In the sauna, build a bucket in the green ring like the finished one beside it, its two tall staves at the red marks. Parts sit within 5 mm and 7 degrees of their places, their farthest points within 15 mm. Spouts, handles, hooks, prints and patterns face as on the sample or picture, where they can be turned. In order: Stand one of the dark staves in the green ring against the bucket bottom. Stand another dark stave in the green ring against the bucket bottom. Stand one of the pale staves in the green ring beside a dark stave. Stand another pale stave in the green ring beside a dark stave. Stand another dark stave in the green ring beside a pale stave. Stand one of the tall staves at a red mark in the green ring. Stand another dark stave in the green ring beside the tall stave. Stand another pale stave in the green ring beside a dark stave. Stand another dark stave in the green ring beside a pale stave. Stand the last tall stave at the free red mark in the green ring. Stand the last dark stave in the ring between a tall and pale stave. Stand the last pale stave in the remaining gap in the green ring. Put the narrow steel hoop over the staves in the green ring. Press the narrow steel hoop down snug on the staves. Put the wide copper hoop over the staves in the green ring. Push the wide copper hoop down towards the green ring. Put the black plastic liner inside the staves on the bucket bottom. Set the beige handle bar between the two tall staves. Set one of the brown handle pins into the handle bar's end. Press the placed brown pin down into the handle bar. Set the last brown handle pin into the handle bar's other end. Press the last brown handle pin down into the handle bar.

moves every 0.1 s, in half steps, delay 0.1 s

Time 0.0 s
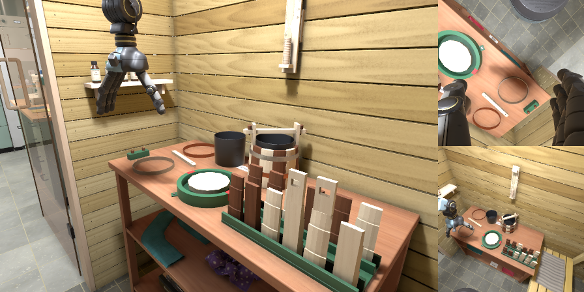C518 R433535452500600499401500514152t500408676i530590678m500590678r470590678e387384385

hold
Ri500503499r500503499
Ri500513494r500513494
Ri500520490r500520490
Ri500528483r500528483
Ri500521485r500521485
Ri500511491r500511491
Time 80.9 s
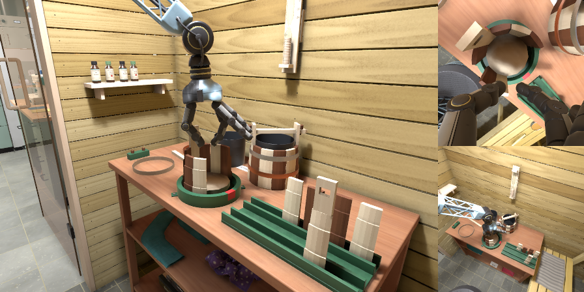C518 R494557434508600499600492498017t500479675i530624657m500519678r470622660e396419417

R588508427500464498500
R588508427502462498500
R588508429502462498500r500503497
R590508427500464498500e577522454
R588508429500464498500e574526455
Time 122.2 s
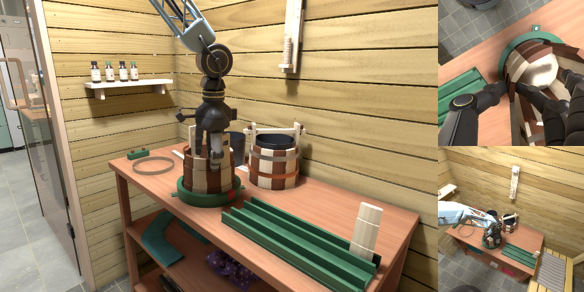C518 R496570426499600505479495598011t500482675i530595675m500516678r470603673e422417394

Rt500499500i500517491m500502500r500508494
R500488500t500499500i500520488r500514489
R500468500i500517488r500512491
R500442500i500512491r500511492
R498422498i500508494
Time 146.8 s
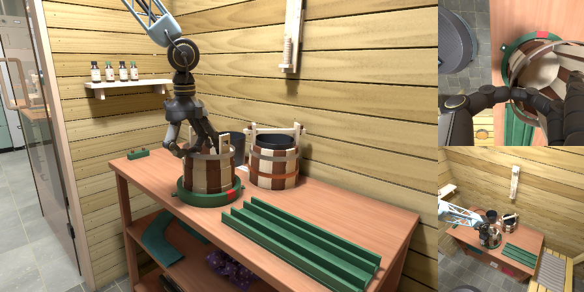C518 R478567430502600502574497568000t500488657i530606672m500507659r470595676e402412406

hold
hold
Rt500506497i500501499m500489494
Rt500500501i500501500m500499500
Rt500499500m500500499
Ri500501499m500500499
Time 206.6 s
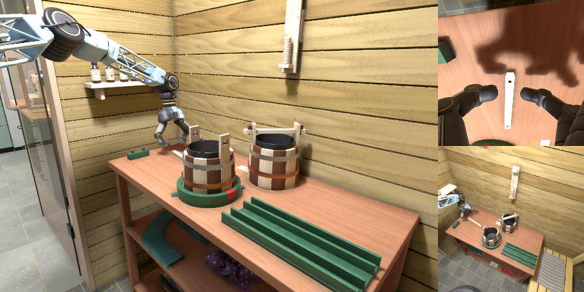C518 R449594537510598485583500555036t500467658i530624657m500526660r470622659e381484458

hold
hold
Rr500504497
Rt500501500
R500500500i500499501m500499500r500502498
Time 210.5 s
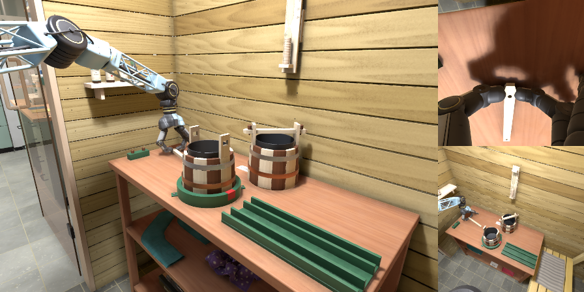C518 R449600537510598486584500555012t500480657i530616664m500515659r470612668e382487459

R496434469498496498500r500499500
R493432449498494498500
R489432432498492498500r500498501
R488430420496490497500r500494504
R489428418497490496500e448400467
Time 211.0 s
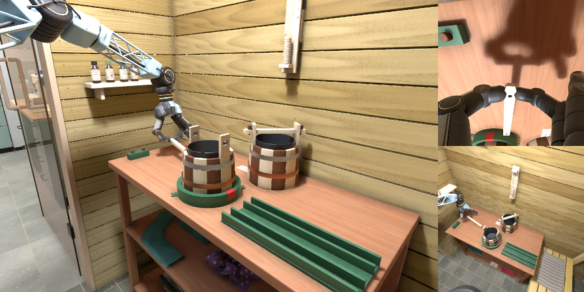C518 R448584527512598486582499558012t500480657i530608670m500516659r470607670e375467455

R489428416497490496500
R487426416497490496500i500499500r500499500
R489426416497490496500
R490436426496492497500
R493450443496494497500r500498501
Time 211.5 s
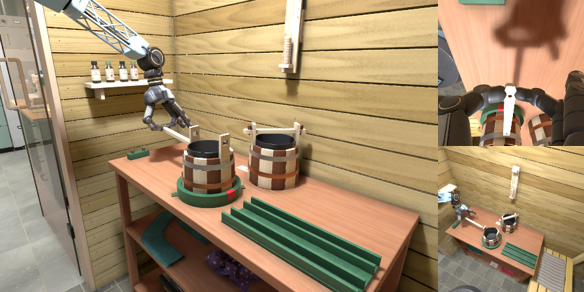C518 R445566505516598487576496565012t500480657i530604673m500516659r470601674e363440443

R497468463496496497500r500496502
R498486486
hold
R500500502
Rr500498501
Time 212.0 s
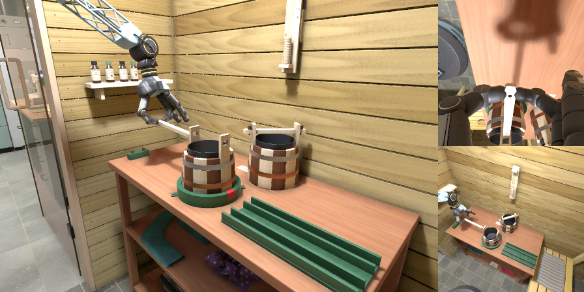C518 R444558497518597486573496568012t500480657i530601674m500516659r470598675e360432438

hold
R502500498
R503498492498498500500
R504496484494496497500
R505496480495496495500
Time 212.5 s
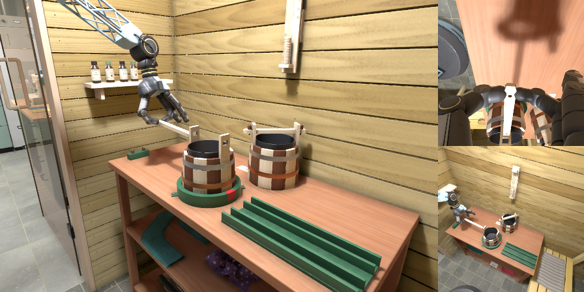C518 R444558496518597485573497568012t500480657i530601674m500516659r470597676e360432438

R507498481495498495500
R511498481
R515498482
R516500484
R516500484
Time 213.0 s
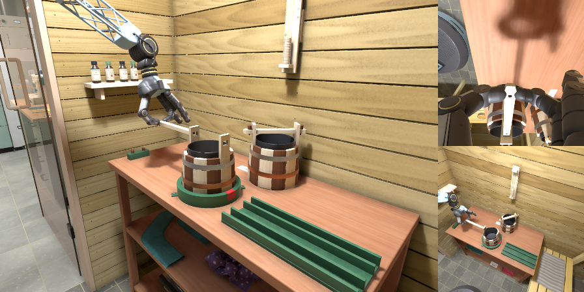C518 R447558491521596482572497569012t500480657i530601674m500516659r470597676e359431437

R519500478
R526498471
R535498462
R540500457e519492490
R542500455e521492491
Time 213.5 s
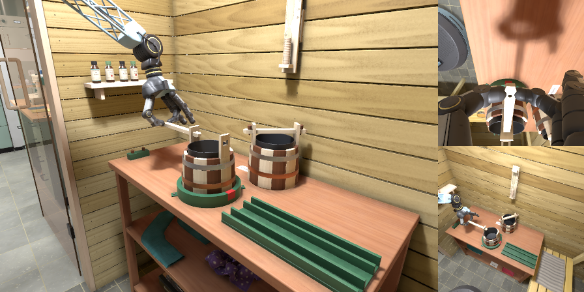C518 R453557485521596482572497569012t500480657i530601674m500516659r470597676e362429435

R542500453e523490491
R544498453e526490489
R542500453e526490489
R538500457e524492489
R533500464e521494491
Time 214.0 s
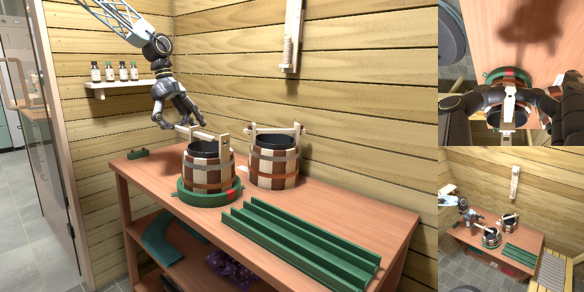C518 R464558473521596482572497569012t500480657i530601674m500516659r470597676e369426433

R521500477e513498496
Re504498499
hold
R500500500
hold
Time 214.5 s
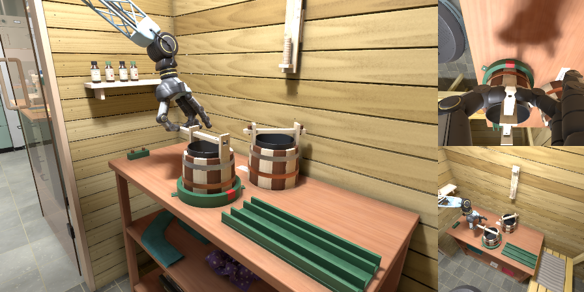C518 R468558468521596482572497569012t500480657i530601674m500516659r470597676e372425431

R504500497
R507500493500498498500
R510502489
R510500487
R512500487
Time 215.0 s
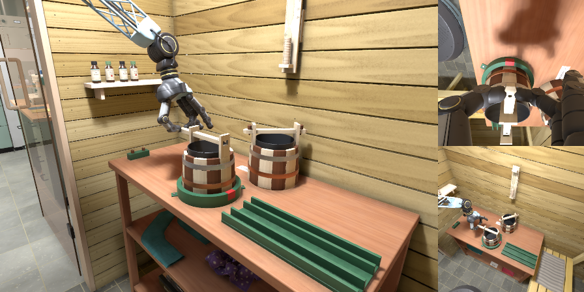C518 R470558467522596482571496570012t500480657i530601674m500516659r470597676e372425431

R514500488
R514500488
R514498486
R516498484
R518500482498502500500
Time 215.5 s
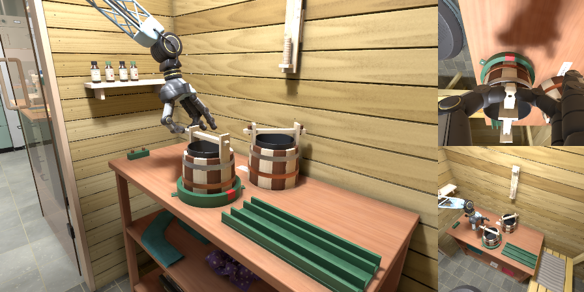C518 R473558463522596483571496570012t500480657i530601674m500516659r470597676e375425430

R518502482
R516502484
R510498489
R505498495
hold
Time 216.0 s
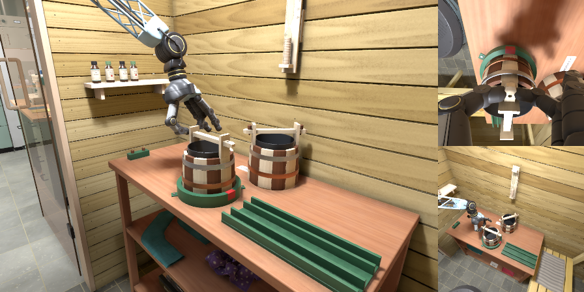C518 R477558460522596482572497569012t500480657i530601674m500516659r470597676e378425430

hold
R500500500t500510495i500506497m500482490
Rt500504499i500502499m500493497
Rt500499500i500499500m500499500
Rm500501500
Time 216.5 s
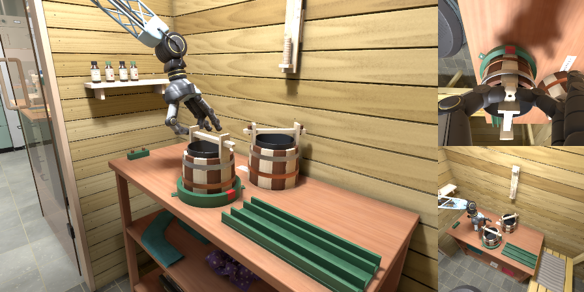C518 R477558460522596482572497569013t500479658i530604673m500516660r470597676e378425430

Rt500499499i500498501
Rm500500499
Rt500498500i500505498m500503500r500505497
Rt500495501i500508495m500506500r500512494
Rt500494501i500513491m500507500r500517490
Rt500497500i500512491m500504500r500515490
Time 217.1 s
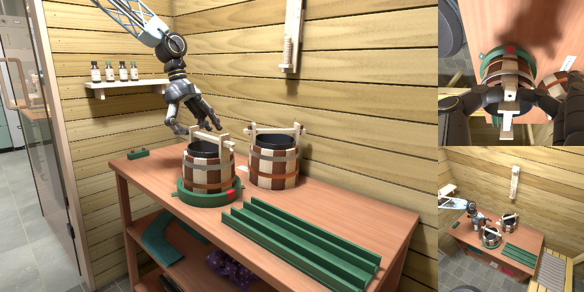C518 R477558459522596482572497569020t500476657i530606671m500520660r470602673e378425430

Ri500509493m500501500
Rt500501500i500513489r500507494
R500498500
R500482500i500511491r500506495
R498462502502502500500r500507495
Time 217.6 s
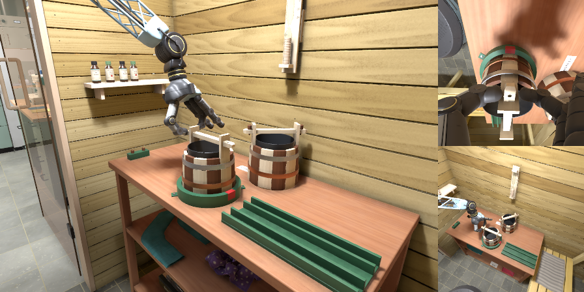C518 R477558460522596482572497569027t500474658i530617664m500524660r470613667e378425430

R481460522504506503500
R462474545504512503500e473502507
R445504565503518504500i500501499r500505496e469520524
R436528572505522505500r500505496e474530531
R436542572507522505500r500505496e479534534
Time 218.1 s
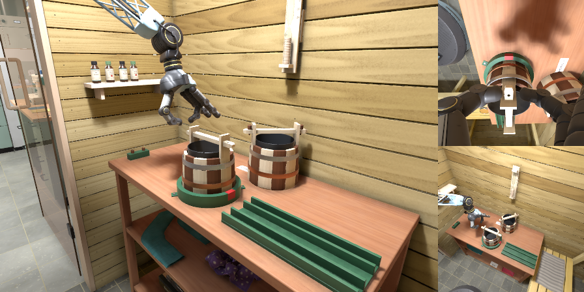C518 R470552467519597483577496563026t500474658i530624657m500524660r470618663e373424429

R438544573507520505500r500505495e482534532
R436544574507520505500i500502498e482536532
R436544572509522505500e482536530
R436544574509522505500e480536528
R436544574509520505500e480536528
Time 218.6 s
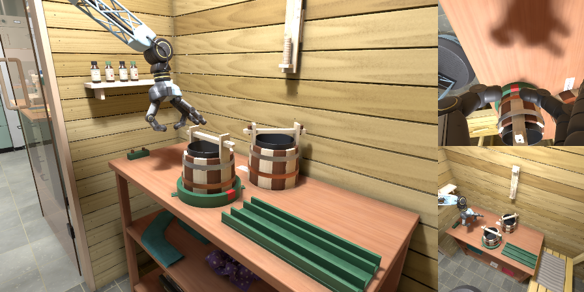C518 R454563486512598486588496547026t500474658i530623659m500524660r470624657e367433438

R436544574509520505500
R436544572510522503500
R436544570510522503500
R436544572510520503500
R436544572510520503500
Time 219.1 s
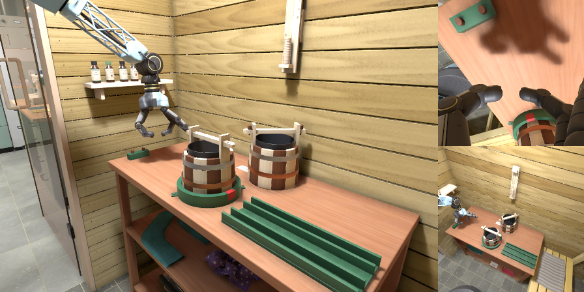C518 R437574505506599491596496529026t500474658i530623659m500524660r470625657e361443445

R436544572510522501500
R438542573510522501500
R438542569510520501500
R450534556508516501500e474536517
R464524540508512501500e478526511
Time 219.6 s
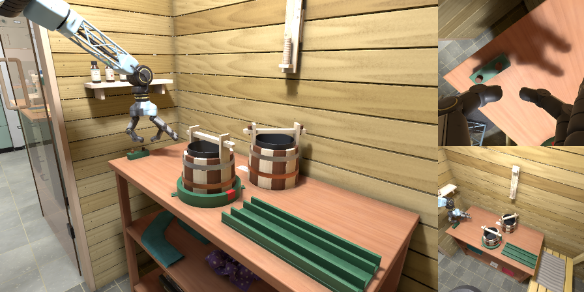C518 R421585524504600497599496510026t500474658i530623659m500524660r470625657e355454451

R481512522
hold
hold
hold
R502510498t500501500i500502498m500499500
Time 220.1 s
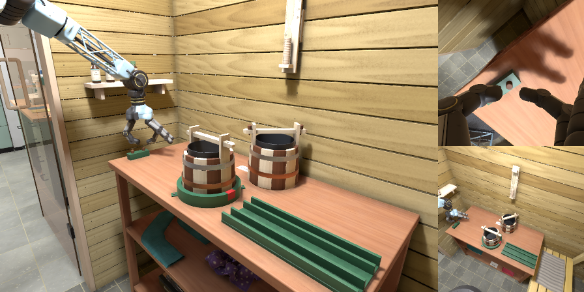C518 R416589530503600500600497504026t500474658i530623659m500524660r470625657e352458453

R503520496r500500501
R503528496t500503499i500499500m500495498r500497503
R500526498t500501500i500503498m500499500r500500501
R500524500t500503499i500502498m500496499r500498502
R500520500t500500501i500505495m500501501r500501499
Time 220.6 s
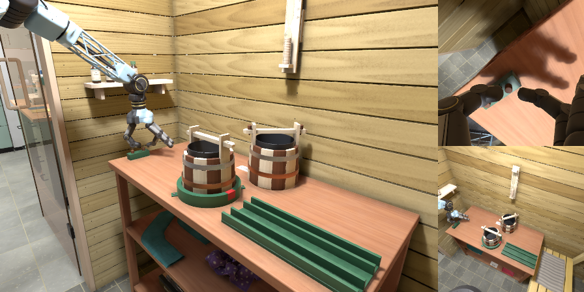C518 R416594529503600500600497504022t500476657i530620662m500521659r470624658e353461454

R500512500i500505496
Ri500503497r500503497
Ri500504496
hold
hold
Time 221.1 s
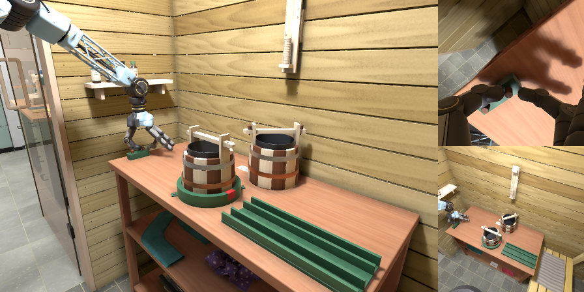C518 R416596529503600501600497504021t500477658i530623658m500521660r470622659e354462455

hold
R500500502
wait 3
Rt500503500m500497500r500502498
Rt500505500m500496500
R500500500m500495500
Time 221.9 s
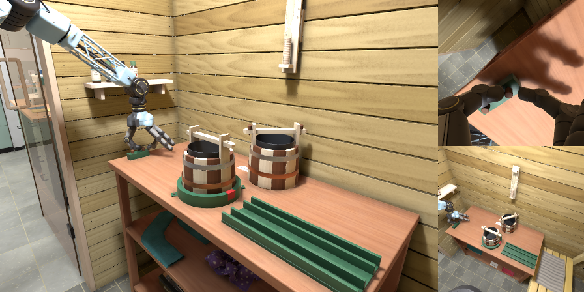C518 R416596529503600500600497504019t500478658i530625657m500520660r470622660e353462455

Rt500504500m500496500r500503497
Rt500503500m500496500
Rt500503500m500495500
Rt500500499i500499501m500497499
Rt500506496i500495505m500489494r500501499
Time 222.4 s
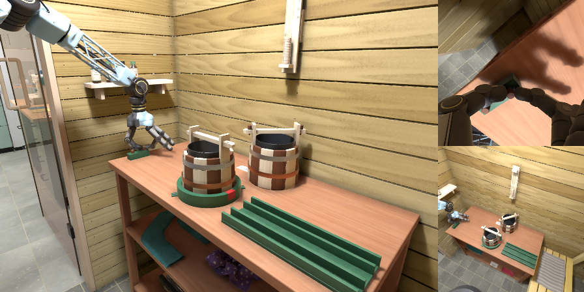C518 R416596529503600500600497504010t500482658i530625657m500515660r470621661e353462455

Rt500511493i500493506m500482488r500497503
Rt500512493i500493506m500481488r500493505
Rt500513493i500492506m500481489r500492506
Ri500492506r500492506
R500496500i500492506r500492505
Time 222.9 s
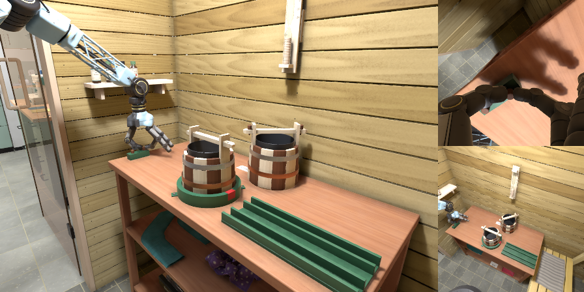C518 R416596529503600500600497504006t500483657i530615665m500513658r470613667e353462455

R500488500i500492505r500494504
R500478500i500492505
R500468500i500493504r500496502
R500460500i500493504
R500454500
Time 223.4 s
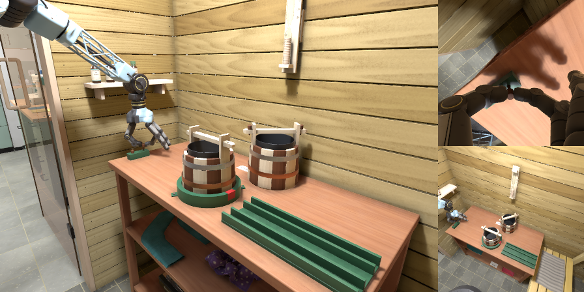C518 R416591530503600501600497504006t500483657i530604672m500513658r470604672e353460454

R507456491498498500500i500495502r500496502
R517462478498494500500
R536466460500490500500i500497501r500496502
R552460444500484500500i500496501r500497501
R564456428500480500500e532444470
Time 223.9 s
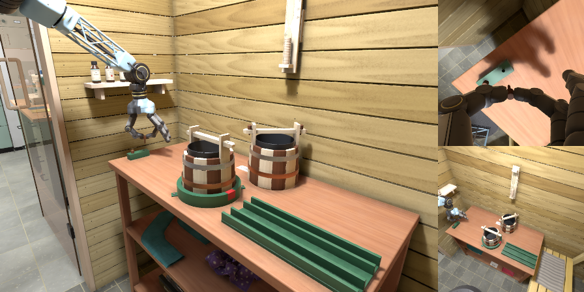C518 R421581524504600501599496510006t500483657i530597675m500513658r470599675e354451450

R569454422500478500500r500497501
R571456421500478500500
R571454421498478500500
R569456420498478500500
R569454422498478500500
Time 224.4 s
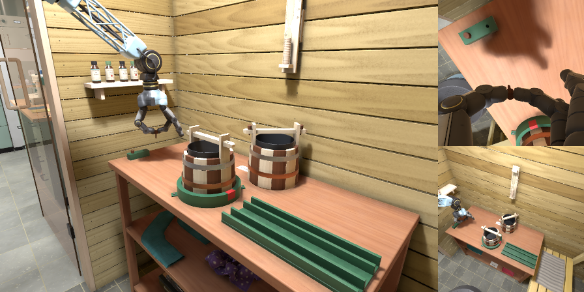C518 R439569504503600502596496529006t500483657i530594676m500513658r470596676e364436440

R571456421498478500500
R571456423498478500500e542458459
R569456422498478500500e540460457
R569454422500478500500e540462455
R569454420500478500500
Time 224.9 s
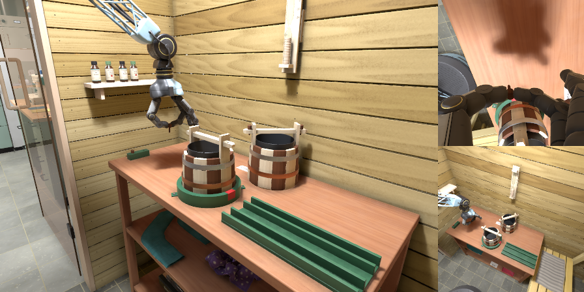C518 R456558484503600502588496548006t500483657i530594676m500513658r470596676e376424429

R571456421498478500500
R569456420498478502500
R569456422498478500500
R559470435500482500500
R538496457498488500500
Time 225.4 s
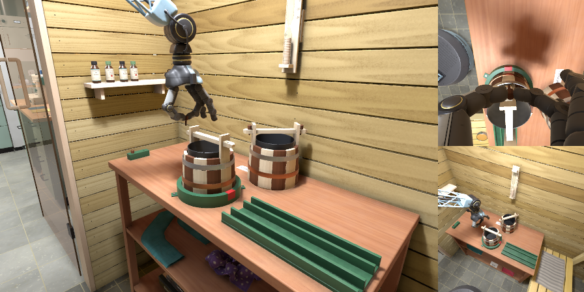C518 R474547464503600502577496564006t500483657i530594676m500513658r470596676e387415416

R519512478498494500500
hold
hold
hold
hold
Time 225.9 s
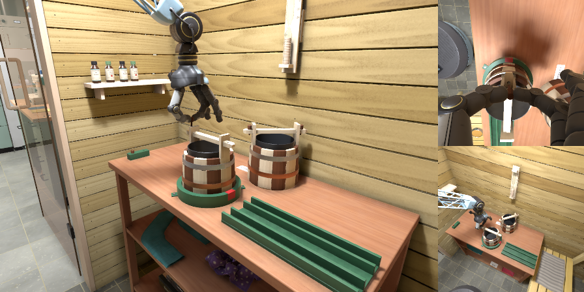C518 R478548460502600502574497567006t500483657i530594676m500513658r470596676e391414414

hold
R500500500
R500504500503500496500
R498508498505500491500
R494508497506500489500
R494508497503500490500
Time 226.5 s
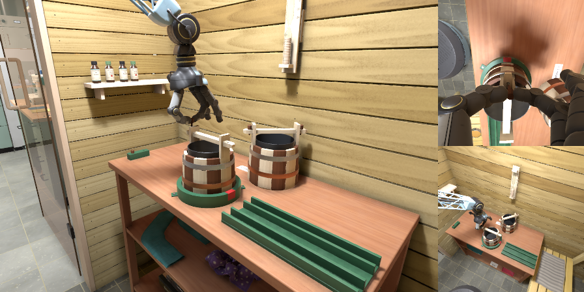C518 R478549459506600504574493567006t500483657i530594676m500513658r470596676e390413414

R498512500503500494500
R500512500
R500510498
R500510500
R500510500
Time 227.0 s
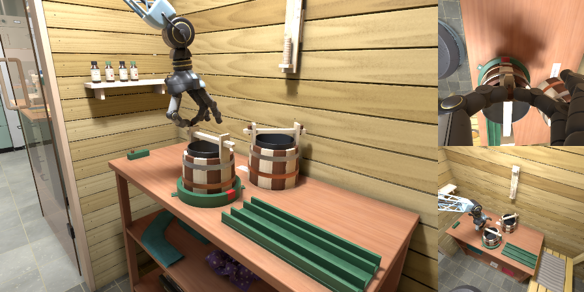C518 R477551459510599506573489567006t500483657i530594676m500513658r470596676e388412413

R500510500
R498508500
R500510500
R500510500
R500500500
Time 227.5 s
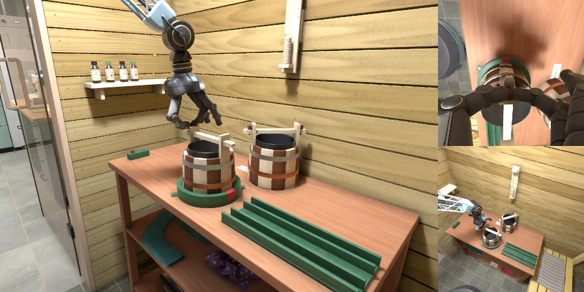C518 R477553459510599506573489567006t500483656i530594676m500513658r470596676e389413414

hold
hold
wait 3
Rt500511494m500482491r500499500
Rt500505497m500492496
Rt500499500m500499500r500501500
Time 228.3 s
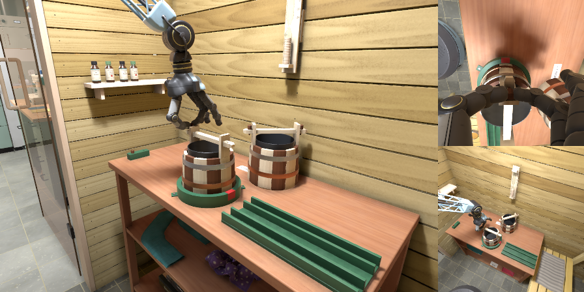C518 R477553459510599506573489567006t500483657i530594676m500513659r470595676e389413414

Rm500500499r500501500
hold
Rt500500499m500500499
R500500498t500498500i500504498m500502500r500503498
Rt500495500m500505500
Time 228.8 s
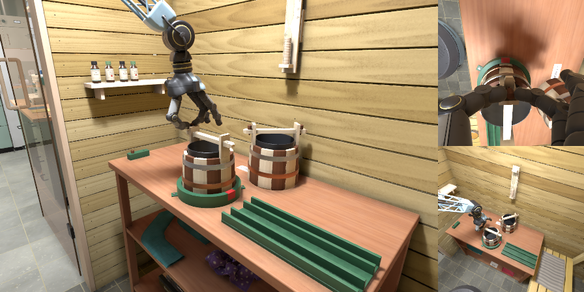C518 R477553459510599506573489567010t500481657i530594676m500515659r470596676e389413414

Rt500495500m500505500
Rt500497500i500508497m500503500r500508496
Ri500517491m500501501r500513492
R500486500t500500501i500516491r500516491
R500468500i500516489r500514491
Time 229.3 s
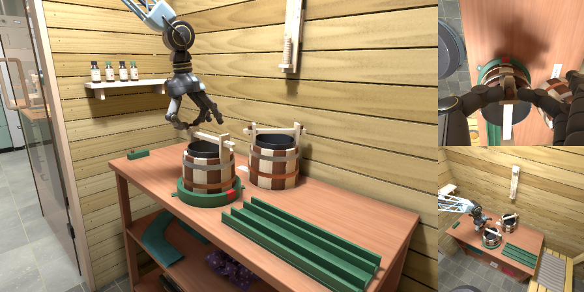C518 R477553459510599506573489567019t500477657i530605671m500520659r470605671e389413414

R500456500i500512491r500512492
R498456500i500509493m500501500r500509493
R500468502
R500484500i500502498r500503497
hold
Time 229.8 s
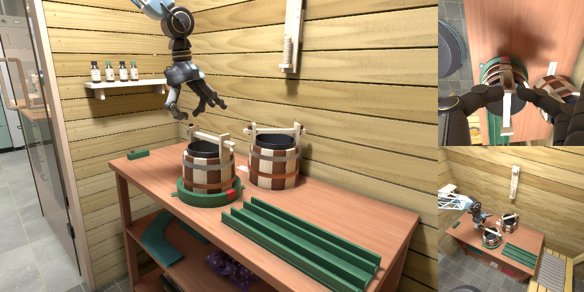C518 R477544459510599506573489567020t500477658i530624658m500520660r470624658e386410410

Rr500502498
Rt500492506i500503497m500494502r500504496
Rt500478509
Rt500479508m500490494
Rt500480507m500490494
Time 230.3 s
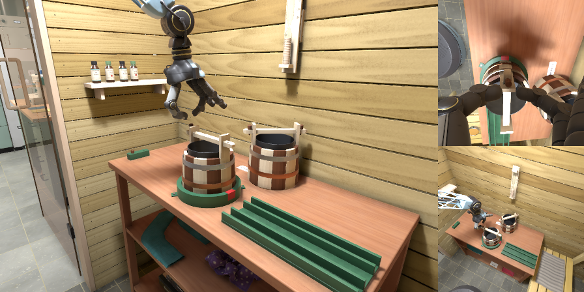C518 R477544459510599506573489567024t500470663i530622659m500517662r470622660e386409410

Rt500485506i500503497m500490494
Rt500486505m500491493
Rt500487504m500491493
Rt500486503m500491493
Rt500486503m500492493
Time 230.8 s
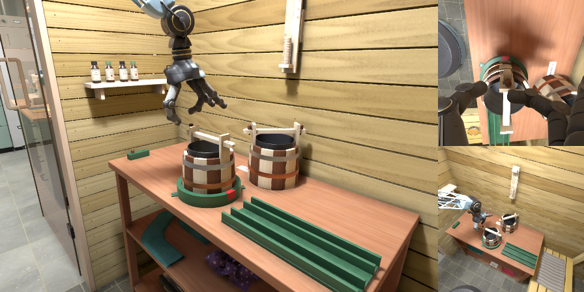C518 R477544459510599506573489567035t500444672i530622660m500503651r470622660e386409410

Rt500486502m500492493
Rt500488501m500492492
Rm500493492
Rm500493492
Rm500494492
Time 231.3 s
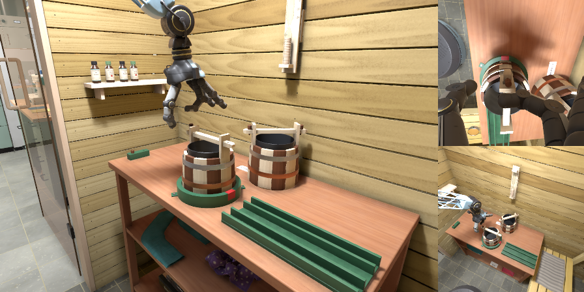C518 R477544459510599506573489567042t500425675i530622660m500490640r470622660e386409410

R498504498496500503500m500494491
R497510496493500509500m500494491
R493518491488500517500t500501500m500495492
R491522489483500522500m500495493
R491522489481500524500t500499500m500495494
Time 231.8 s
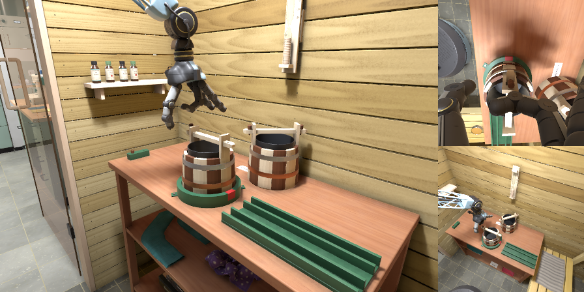C518 R476545458504600501574497567034t500424675i530622660m500481627r470622660e388412413

R491524489481502524500t500498500m500495494
R491522489483502522500
R493518491485500518500
R495512493m500499499
R496506497497500504500
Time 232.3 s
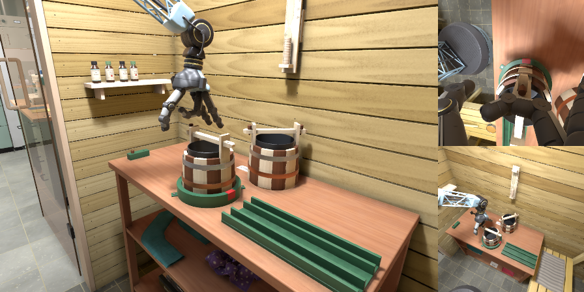C518 R474551455485598485572521566030t500422675i530622660m500475619r470622660e397422420

R498498500t500501500
Rt500501500
Rt500498500
R502508498
R502518500t500499500
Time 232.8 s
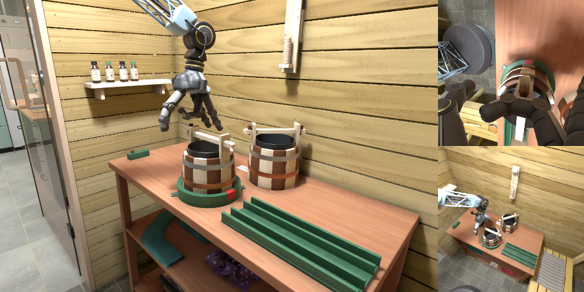C518 R473551455483597484572523565029t500423675i530622660m500475619r470622660e397423421

R502522500
R502520500
R500516498t500501500
R500512498t500502500
R498512500t500501500
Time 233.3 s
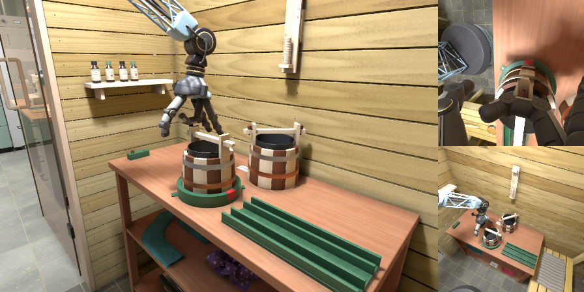C518 R474556455483597484572523565030t500421675i530622660m500474618r470622660e399425422

R498514500t500499500m500501502
R498516500m500501503
R498514500m500501504
R498514502m500502505
R498516502498500502500t500501500
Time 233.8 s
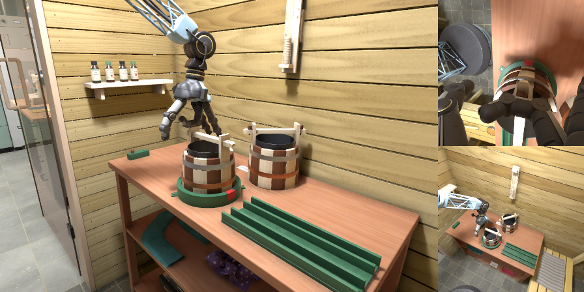C518 R474558455484597485572522565029t500421675i530622660m500474618r470622660e399426423

R498520500m500503506
R496524499t500502500m500504507
R496526497t500501500m500505509
Rt500499500
hold
